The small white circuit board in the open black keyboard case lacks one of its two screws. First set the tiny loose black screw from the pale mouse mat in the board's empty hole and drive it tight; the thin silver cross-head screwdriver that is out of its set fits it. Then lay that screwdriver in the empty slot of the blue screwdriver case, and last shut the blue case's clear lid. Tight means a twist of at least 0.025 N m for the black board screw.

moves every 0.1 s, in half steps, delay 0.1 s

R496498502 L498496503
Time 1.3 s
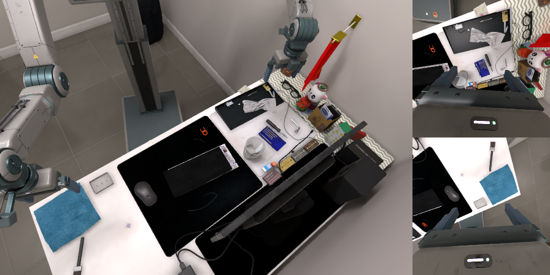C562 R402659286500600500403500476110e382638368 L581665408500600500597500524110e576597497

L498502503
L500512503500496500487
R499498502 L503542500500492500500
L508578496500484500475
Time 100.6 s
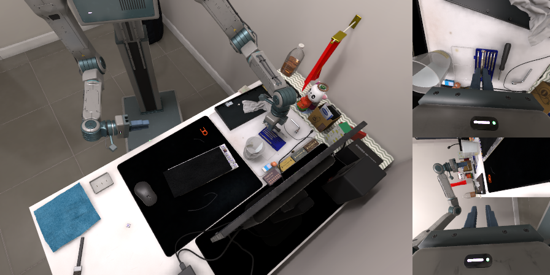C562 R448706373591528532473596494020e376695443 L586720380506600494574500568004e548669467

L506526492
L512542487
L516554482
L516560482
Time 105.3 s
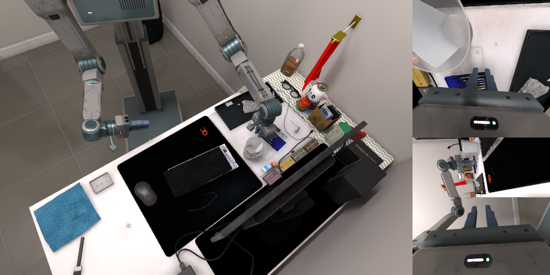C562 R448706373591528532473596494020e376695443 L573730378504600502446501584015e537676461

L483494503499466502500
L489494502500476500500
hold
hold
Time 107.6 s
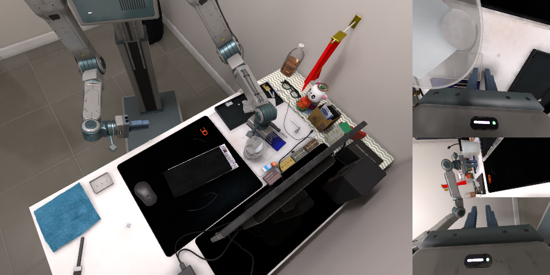C562 R448707373591528532473596494020e376695443 L571738378503600503433500574015e534678459

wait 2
L499498502500500500497
L499498502500500500496
hold
L497496500
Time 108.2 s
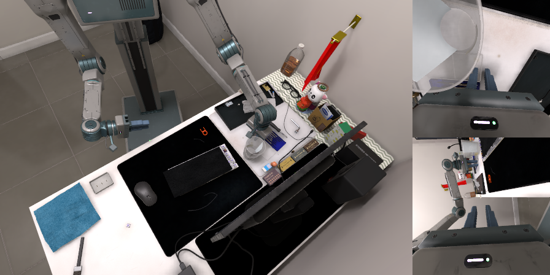C562 R448707373591528532473596494020e376695443 L571738378503600503433500574011e533679459

L497496500500500500497
hold
L499496502500500500497
hold
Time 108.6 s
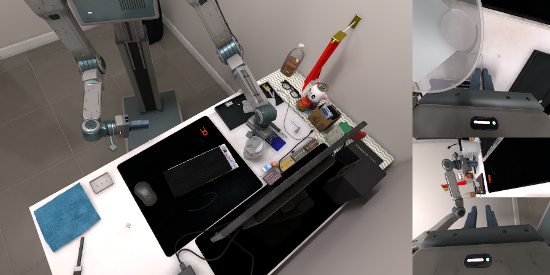C562 R448706373591528532473596494020e376695443 L571738378503600503433500574001e533678459

hold
hold
hold
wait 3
L499494502496500502500
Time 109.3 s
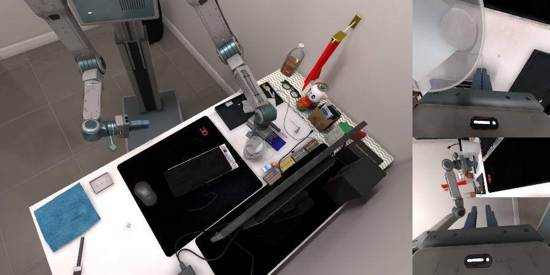C562 R448707373591528532473596494020e376695443 L571738378503600503433500574001e534678459

L499494502493500507500
L499492502484500516500
L497488500477500525500
L499486502471500531500
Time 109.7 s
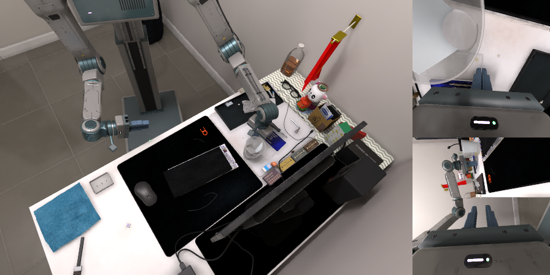C562 R448706373591527532473596494020e376695443 L571738378495600496433500574001e537677463

L499484502468500534500
L498484503467500536500
L499484502467500536500
L500484503467500536500
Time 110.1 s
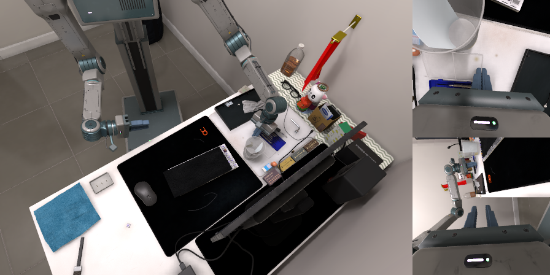C562 R448706373591528532473596494020e376695443 L571736378476595478433500574001e544672470

L500484503467500536500
L502484504467500536500
L504486505467500536500
L504486505467498536500
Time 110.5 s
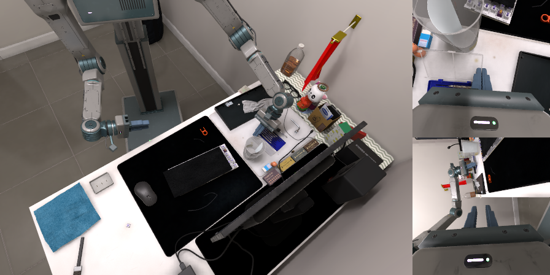C562 R448706373591528532473596494020e376695443 L571734378458582462433500574001e548669474

L505486506467498536500
L505486506467498536500
L505486506467500536500
L505488506468500534500
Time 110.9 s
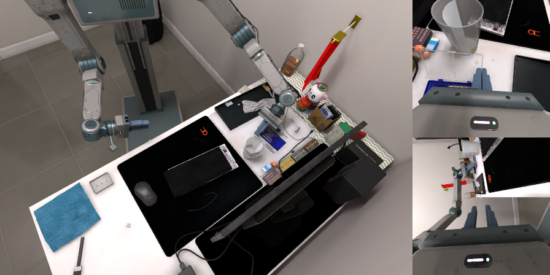C562 R448706373591528532473596494020e376695443 L572732379443564448433500574001e549667474

L504488505470500532500
L503490507473500527500
L503492507479500522500
L504492508487500515500
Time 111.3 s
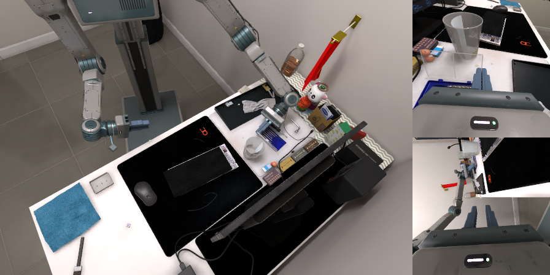C562 R448706373591528532473596494020e376695443 L573731380434545440433500574001e549667469

L504494508490500510500
L506494509
L506494509
L506494509
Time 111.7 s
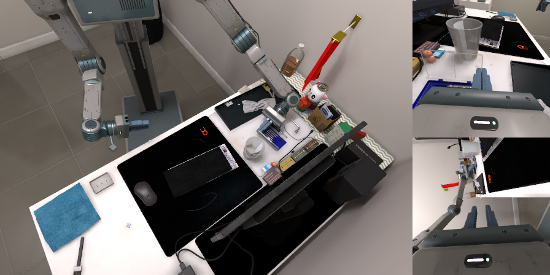C562 R448707373591528532473596494020e376695443 L575731381432539438433500574001e550667466

L506494509
L506494509
L506494509
L504496508
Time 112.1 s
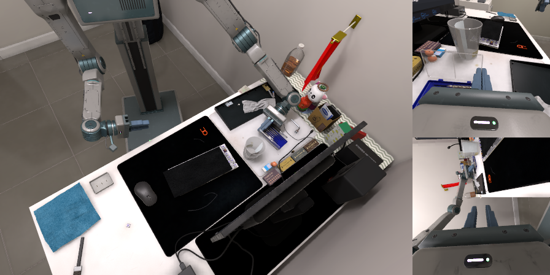C562 R448706373591528532473596494020e376695443 L576730382432539438433500574001e550666466

L504496508
L504498505
L502496504
L500496503
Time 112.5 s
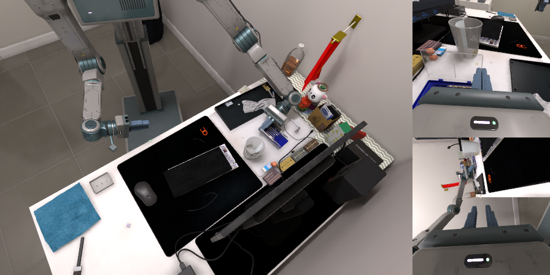C562 R448707373591528532473596494020e376695443 L577730383432539438433500574001e551666466

hold
hold
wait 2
L497496500499500502500
L497498500
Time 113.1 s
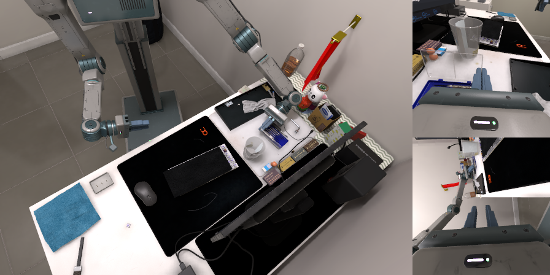C562 R448707373591528532473596494020e376695443 L577730383432539438433500574001e551666466

L498498503498500503500
L499500504498500503500
hold
L501500506
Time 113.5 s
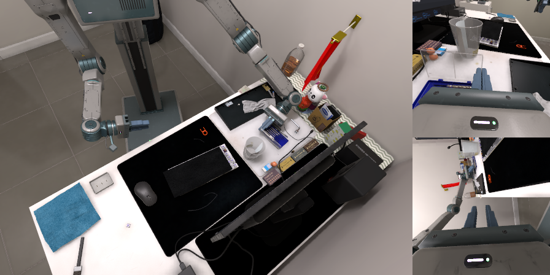C562 R448706373591528532473596494020e376695443 L577731383431537438433500574001e551666464

L503500507501500498500
L504500508502500497500
hold
L503500507502500497500
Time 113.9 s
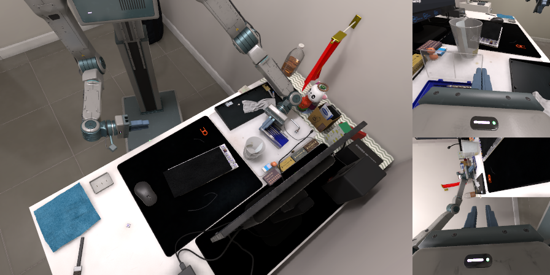C562 R448706373591527532473596494020e376695443 L578731384431538438433500574001e551665464

hold
hold
hold
L499500502
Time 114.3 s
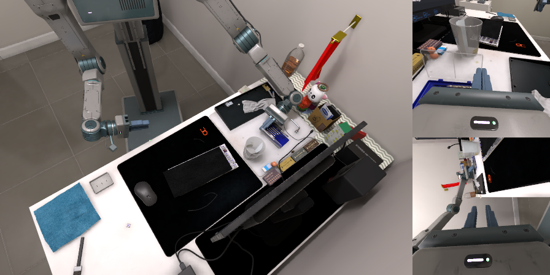C562 R448707373591527532473596494020e376695443 L578731384432538438433500574001e551665464

hold
hold
L497500500505500496500
L496500499509500491500
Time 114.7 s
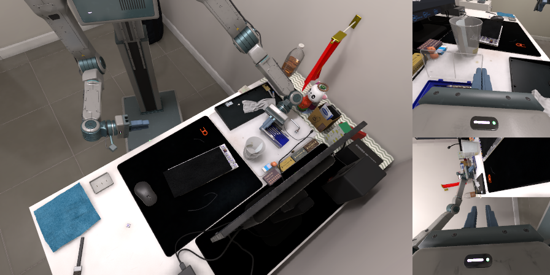C562 R448706373591527532473596494020e376695443 L578731384432539438433500574001e551665464

L494502498517500483500
L491502496524498473500
L489504495529498467500
L489504495531498463500
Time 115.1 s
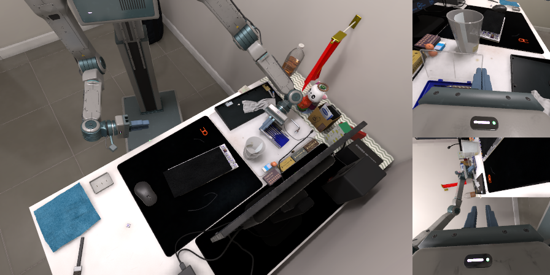C562 R448706373591528532473596494020e376695443 L577731383438554443433500574000e551666472

L491506496534500463500
L491506496534500463500
L492508497534500463500
L493508495531500463500
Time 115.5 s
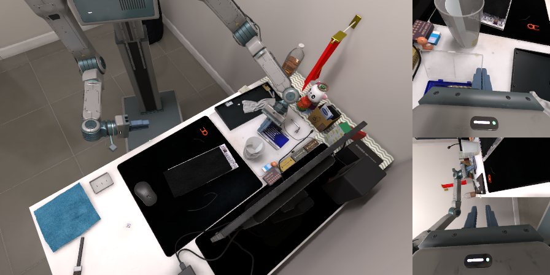C562 R448707373591528532473596494020e376695443 L576733383451576456433500574001e551666477

L495508497531500463500
L495508497531500463500
L497510498534500463500
L497510498534500463500
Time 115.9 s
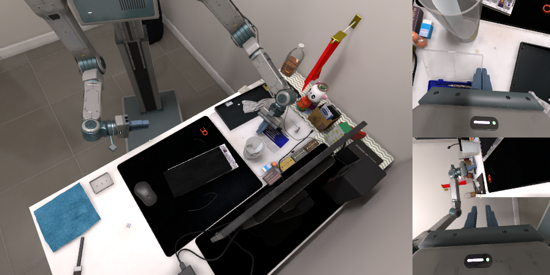C562 R448706373591528532473596494020e376695443 L576735382469591472433500574001e548668475

L497510500534500463500
L497510500534500463500
L499510502534500463500
L499510502530500465500
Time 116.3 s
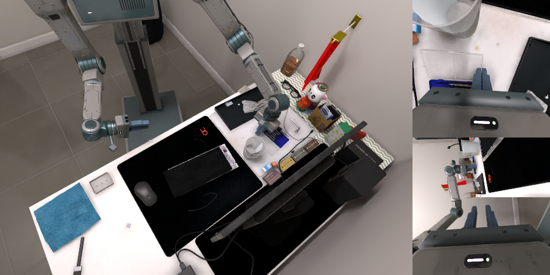C562 R448706373591528532473596494020e376695443 L575737382489599490433500574001e542673469

L500506500525500471500
L499504502517500480500
hold
L499498502503500495500
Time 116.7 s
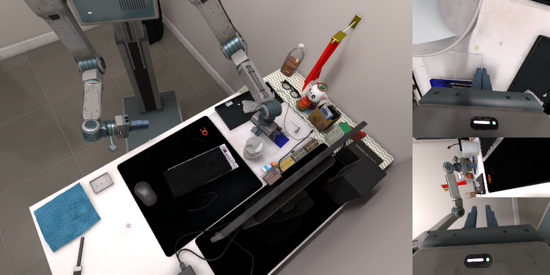C562 R448707373591528532473596494020e376695443 L576738382502600502433500574001e537676464

hold
hold
hold
L497498500500500500512
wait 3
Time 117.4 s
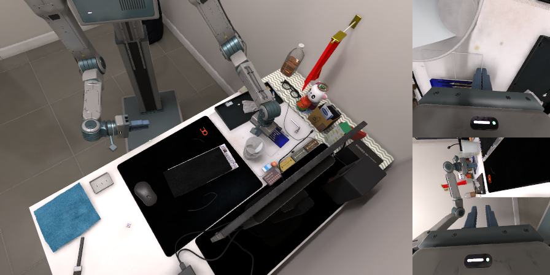C562 R448706373591528532473596494020e376695443 L576738382502600502433500574001e537677463

hold
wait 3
L499496502502500497500
L499496502506500492500
L499494502512500487500
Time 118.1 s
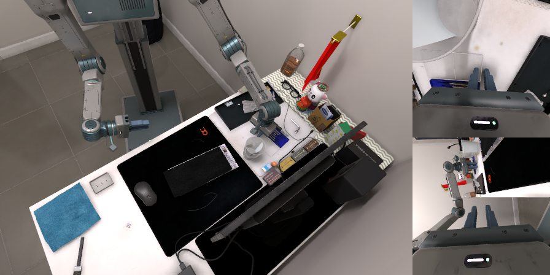C562 R448706373591528532473596494020e376695443 L576738382503600503433500574013e537677463

L497494500516500482500
L497494500521500478500
L497494500521500478500
L497494500518500481500
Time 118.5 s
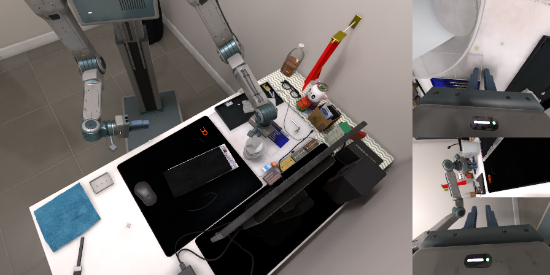C562 R448707373591528532473596494020e376695443 L576738382513598512433500574013e532679458

L499494502513500485500
hold
hold
hold
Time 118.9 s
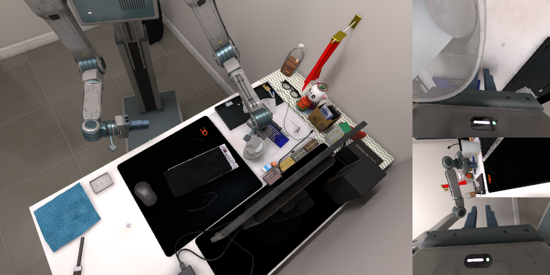C562 R448707373591528532473596494020e376695443 L576738382520596519433500574013e529680455

hold
hold
hold
L497496500500500500497
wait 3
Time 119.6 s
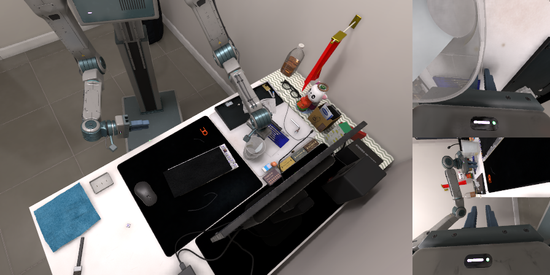C562 R448706373591528532473596494020e376695443 L576738382521596519433500574009e529680455

L499498502500500500497
hold
L499496502500500500497
hold
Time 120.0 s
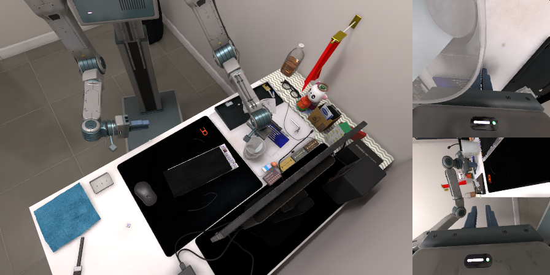C562 R448707373591528532473596494020e376695443 L576738382521596519433500574000e529680455

hold
hold
hold
L497496500496500502500
L497494500493500507500
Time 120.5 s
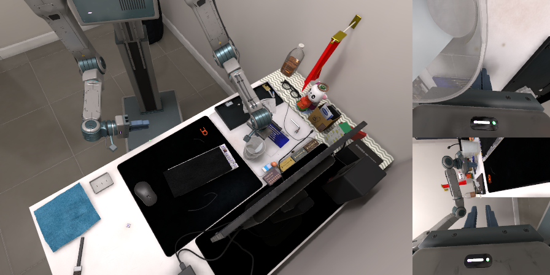C562 R448707373591528532473596494020e376695443 L576738382520596519433500574000e529680455

L499492502484500516500
L499488502478500524500
L499486502471500531500
L497486500468500534500
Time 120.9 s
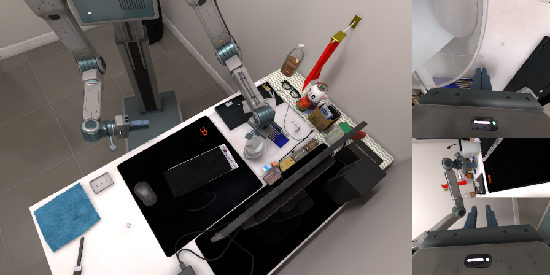C562 R448706373591527532473596494020e376694443 L576737382511599510433500574000e535678461

L494484498467500536500
L492484497467500536500
L491486496467500536500
L491486496467500536500
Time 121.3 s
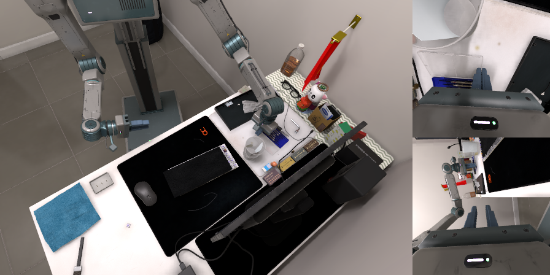C562 R448706373591528532473596494020e376695443 L575735381492599492433500574000e543673469

L491486496467500536500
L492486497466500537500
L493486495466500537500
L495488497466498537500
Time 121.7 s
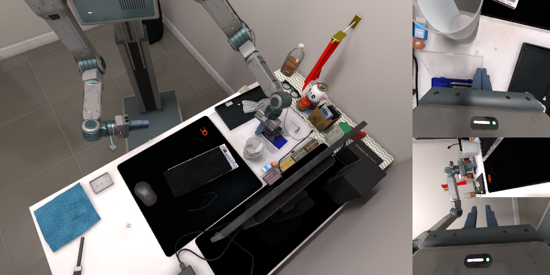C562 R448706373591528532473596494020e376695443 L574733381472593475433500574000e548669474

L495488497467498536500
L496488499467500536500
L496490499467500536500
L496490499467500536500
